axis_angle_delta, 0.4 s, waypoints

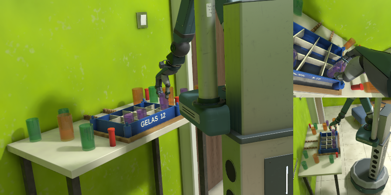R 456 163 110, -1 4 -100, 96 29 0, 34, tips 15 22 124, 21 72 126, 4 71 125. Base. Camera -848 504 411, 96 -19 -22, -22 -97 -8

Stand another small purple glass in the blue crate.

position: 0.0 -0.1 -3.4; rotation: 0.48 -0.53 -0.70 0.4; gripper: 2.0; thumb: 0.1 1.4 -0.3; index: -0.1 -1.0 -0.2; middle: 0.0 -0.4 -0.1
